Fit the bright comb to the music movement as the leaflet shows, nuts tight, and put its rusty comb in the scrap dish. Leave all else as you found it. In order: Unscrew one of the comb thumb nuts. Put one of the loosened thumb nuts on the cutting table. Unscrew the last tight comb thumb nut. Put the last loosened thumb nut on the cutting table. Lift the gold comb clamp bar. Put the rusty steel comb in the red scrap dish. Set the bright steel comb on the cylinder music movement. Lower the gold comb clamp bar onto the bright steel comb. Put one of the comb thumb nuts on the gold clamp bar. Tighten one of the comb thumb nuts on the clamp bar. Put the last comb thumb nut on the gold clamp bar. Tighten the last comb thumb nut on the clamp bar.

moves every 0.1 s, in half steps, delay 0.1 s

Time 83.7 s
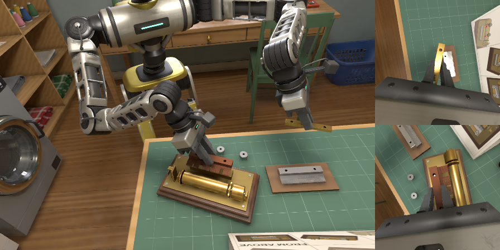C544 R504628347545588483464500407019e421615378 L570617360545587483464500407015e572569436

R466462486
R443472478
R425478471
R414484467
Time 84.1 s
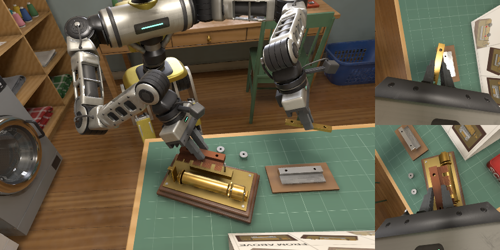C544 R494620343545588483464500407019e413613375 L570617360545588483464500407015e572569436

R413488465e439502500
R419488467e444502502
R433490474
R453494481
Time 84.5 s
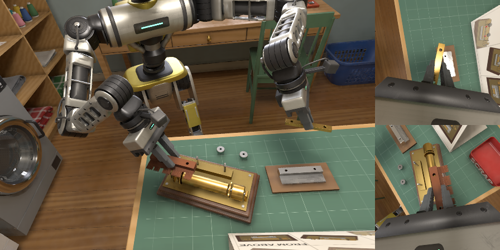C544 R476618336545587483464500407019e401613375 L570617360545587483464500407015e572569436

R474494489
hold
hold
hold
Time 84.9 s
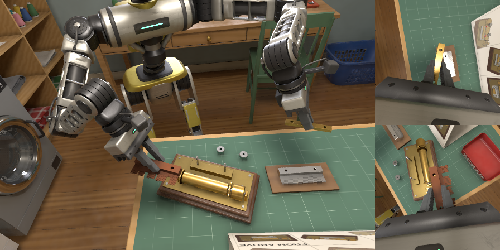C544 R471617334545588483464500407019e398613375 L570617360545587483464500407015e572569436

R500498500 B500500503
B500500512
B500500525
R503498501 L502500504 B500500539
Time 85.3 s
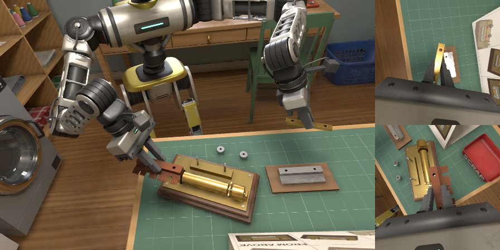C544 R473617334545588484465500406019e400613374 L571617361546587483466500406015e572569438

B500500550
L503500503 B500500559
B500500566
R501498502 L501498502 B500500571
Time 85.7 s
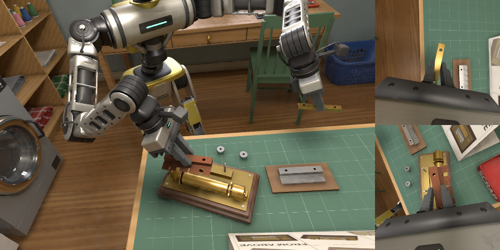C544 R497617340547588492482500402019e420613365 L589617384548587491482500402015e576569463

B500500573
R501496502499500498500 B500500573
B500500570
R498498501 B500500565
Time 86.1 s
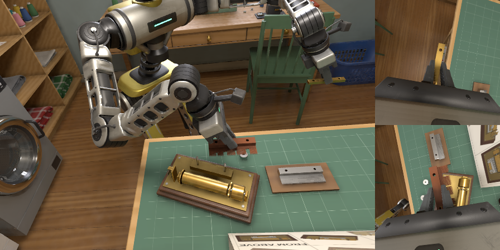C544 R525617353549587502505500400019e444613361 L605617417548588502505500400015e575569491

R497498499 B500500558
B500500548
L499498498 B500500536
R497498499 B500500524
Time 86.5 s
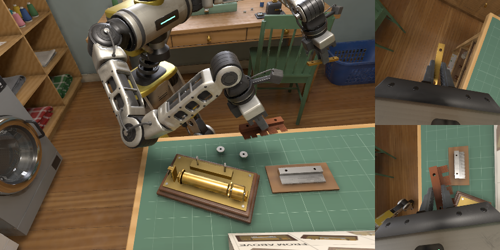C544 R543617367547587510521500402019e461613361 L612617443547588510521500402015e570569509

B500500511
R497498497 L498500496
hold
hold
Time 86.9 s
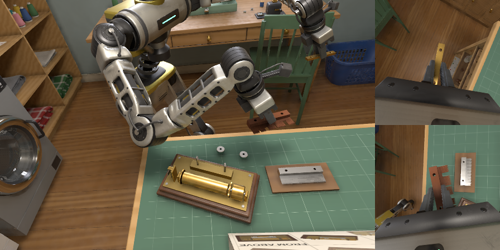C544 R546617369547587512524500403019e463613361 L612617447547587512524500403015e569569510

hold
R488498492500502500500
R474498480
R454496463499504498500e446490471
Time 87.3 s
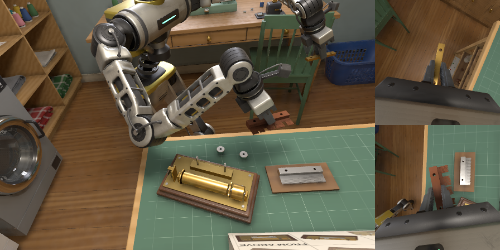C544 R544617368547587511523500403019e460613359 L612617447547587512524500403015e569569510

R438498450500508500500e428488463
R427500440500510500500
R426498434500508500500
R427498431500508500500
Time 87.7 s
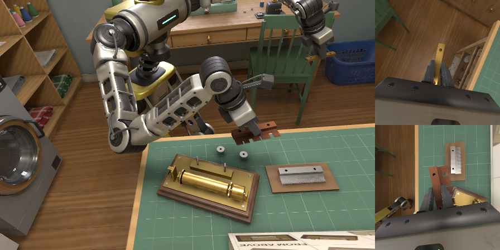C544 R530617356548587508518500402019e443611353 L612617447547588512524500403015e569569510

R428500428500508500500
R429502426498508501500e431490492
R431502425498508501500e438490496
R433504424500510500500
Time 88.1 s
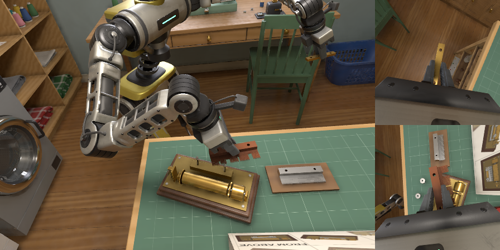C544 R516618342549587506512500401019e431610351 L612617447547587512524500403015e569569510

R435504423500510500500
R436506421500508500500
R440508419500508500500
R442510418500510500500e472486501
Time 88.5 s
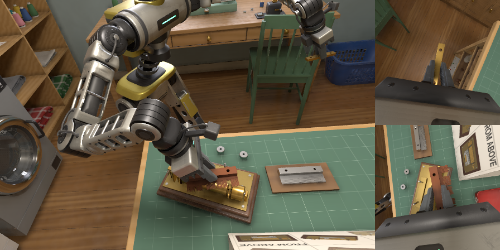C544 R502619325549587503506500400019e418606351 L612617447547587512524500403015e569569510

R443512418498510501500e481490501
R447516416498510501500
R451520414501510502500
R455524415500510500500
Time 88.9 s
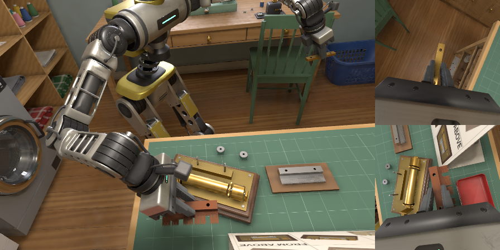C544 R488623304549587499498500400019e413602351 L612617447547587512524500403015e569569510

R460530415498512501500
R468540418498512501500
R478544422498512501500
R488544440498510501500
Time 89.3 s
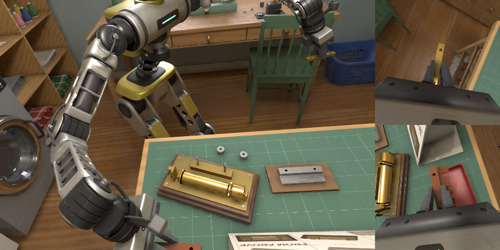C544 R480630288548587496490500400019e416601349 L612617447547587512524500403015e569569510

R496538460498508501500
R498526479
R501514493
R502504499
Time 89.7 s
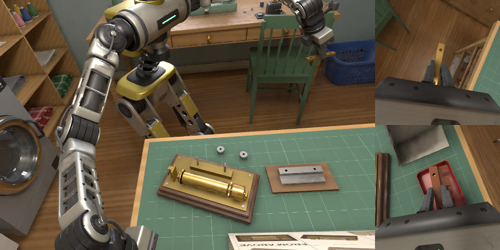C544 R478639278548588493485500401019e423600348 L612617447547587512524500403015e569569510

hold
hold
hold
R494504500
R487510499
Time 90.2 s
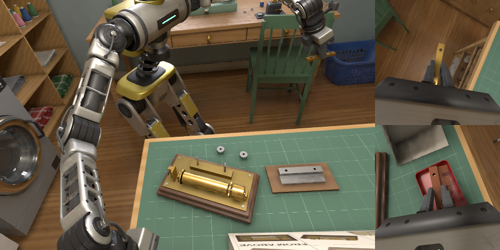C544 R478640278548588492485500401019e423601348 L612617447547587512524500403015e569569510

R484522498501498497500
R488532497
R495536498
R498532501
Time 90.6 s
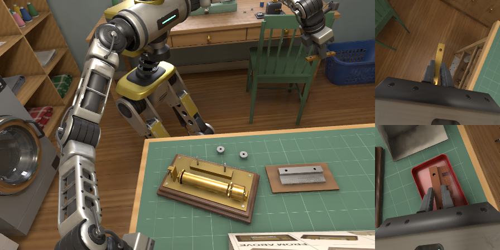C544 R475645277549587493486500401019e422602348 L612617447547587512524500403015e569569510

R501522502
R500510500
hold
hold
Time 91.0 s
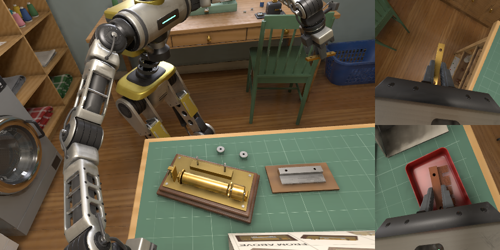C544 R475650278548587493486500401019e423603349 L612617447547587512524500403015e569569510

hold
R500500500500500500515
hold
hold
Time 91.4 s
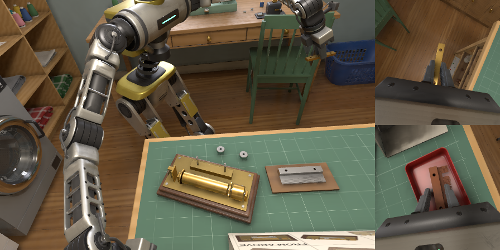C544 R475650277548587493486500401034e423603349 L612617447547587512524500403015e569569510

hold
R500498500
R500490500
R500478500
R498464501e497496499
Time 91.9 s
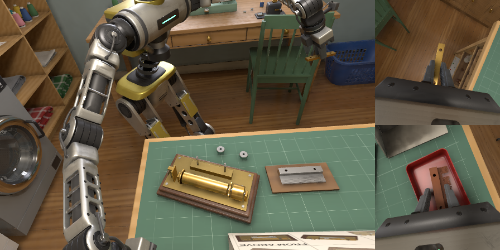C544 R475649277548587493486500401034e423603349 L612617447547587512524500403015e569569510

R505454507
R518450516500498500500
R533448527
R552450541500496500500
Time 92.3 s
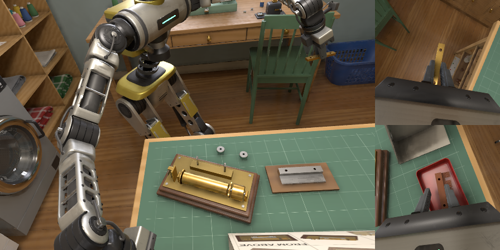C544 R478638280548587493486500401034e422602348 L612617447547587512524500403015e569569510

R564456553500496500500
R572464558501496497500
R576474561502496499500
R579478564500496500500
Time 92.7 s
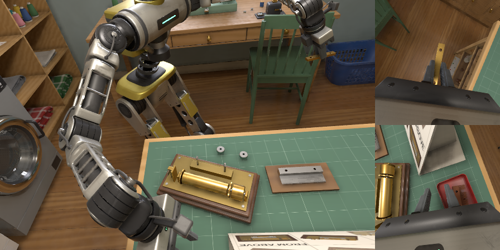C544 R495629293549587495489500401034e424603349 L612617447547587512524500403015e569569510

R577482565499496498500e535518505
R577488565501496497500e542520506
R579492564e544516507
R579496564500496500500e547514508
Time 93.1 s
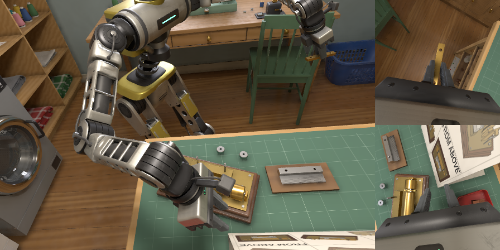C544 R512626307549587496491500400034e433607350 L612617447547587512524500403015e569569510

R579498564499496498500e550514509
R579500564
R577504565502498499500
R577506565500496500500
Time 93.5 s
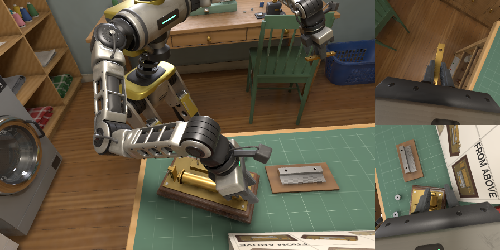C544 R530626322550587497494500400034e444609352 L612617447547587512524500403015e569569510

R579512564499496498500
R579516564501496497500
R577520563e560512529
R573526560499496498500e556512530
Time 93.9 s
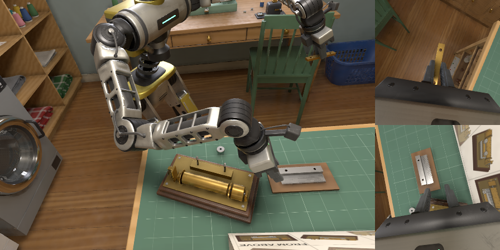C544 R548630336550586499496501400034e457611357 L612617447547587512524500403015e569569510

R566530553e547510530
R554530540499498498500
R538526527500498500500
R521518513500498500500
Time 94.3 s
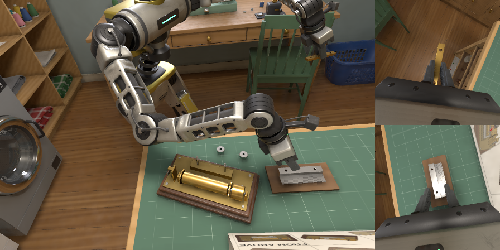C544 R560636345551586499498500400034e466613363 L612617447547587512524500403015e569569510

R508510503
hold
hold
hold
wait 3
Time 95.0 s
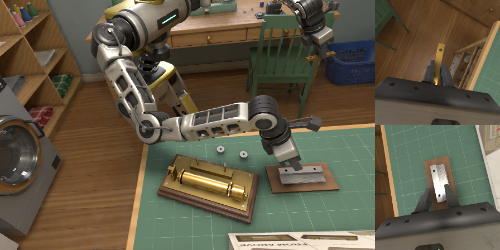C544 R561637345551586500499500400034e467613363 L612617447547587512524500403015e569569510

hold
R503508501
R506518504
R513530505500498500500
R521538504
R523540503
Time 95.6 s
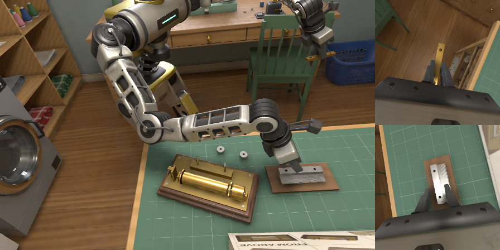C544 R563642346551586500500500400034e469614365 L612617447547587512524500403015e569569510

R522536500
R515524500
R508512499
R503504501
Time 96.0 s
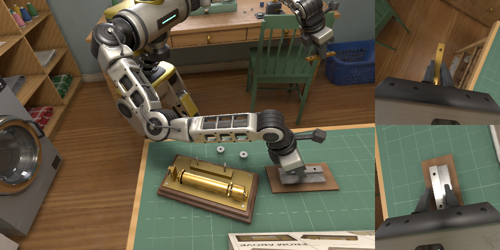C544 R567649346551586500500500400034e471614367 L612617447547587512524500403015e569569510

hold
R500500500
hold
R500500500500500500474
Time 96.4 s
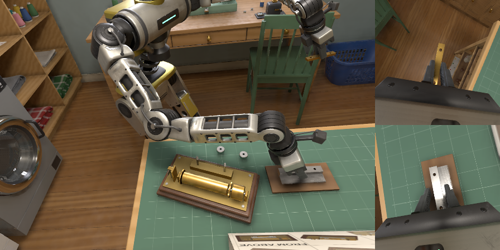C544 R568649346551586500500500400034e471614367 L612617447547587512524500403015e569569510

hold
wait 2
R500498500
R500492500
R501484502
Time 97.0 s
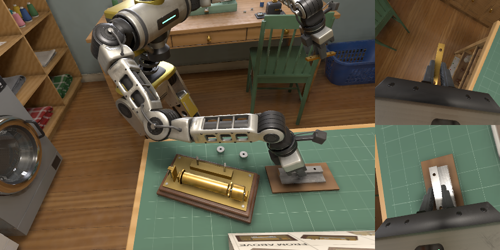C544 R568649346551586500500500400019e471614367 L612617447547587512524500403015e569569510

R501464508
R501450519
R504436535
R507430552e514494507
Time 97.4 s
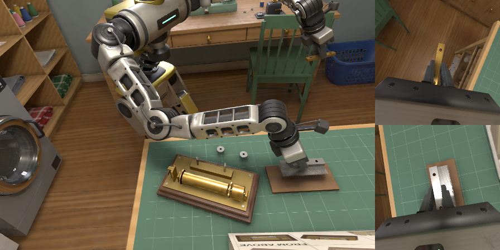C544 R568639350551586500500500400019e472612366 L612617447547587512524500403015e569569510

R509426561
R509426563
R509430561
R507436558
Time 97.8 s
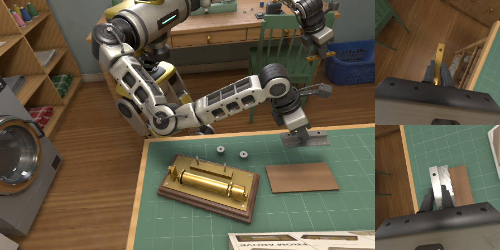C544 R570625362551586500500500400019e476610368 L612617447547587512524500403015e569569510

R505452543
R504470524
R502486510
R500494504
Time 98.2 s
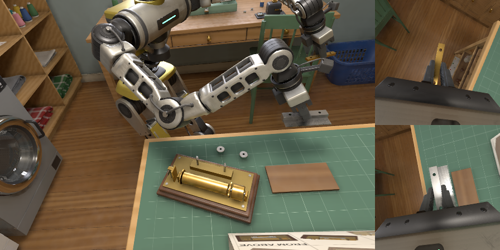C544 R571617370551586500500500400019e481606369 L612617447547587512524500403015e569569510

hold
hold
B500500499
B500500493
B500500481
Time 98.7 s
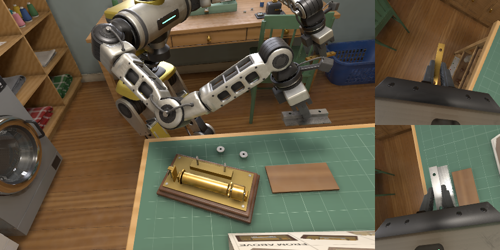C544 R571617371551586500500500400019e481606369 L612617447547587512524500403015e569569510

R499498498 L499498498 B500500468
R498498496 L498498496 B500500456
B500500446
R497496499 L497498499 B500500437
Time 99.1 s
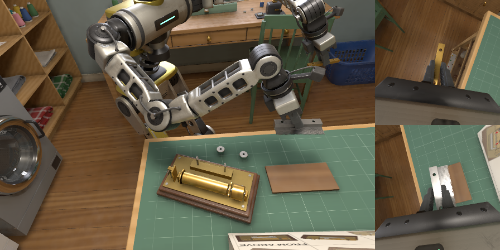C544 R559617358551586494489500401019e467606366 L609617429548588506513500401015e574569494

L497498499 B500500431
R497498499 B500500428
L499498498 B500500427
B500500429
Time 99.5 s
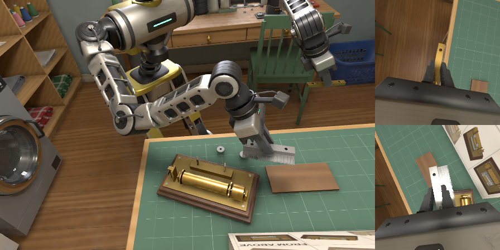C544 R536617340549586485470500405019e449606366 L598617400548588498495500400015e576569474

B500500433
B500500439
L501500502 B500500447
R501498502 B500500458
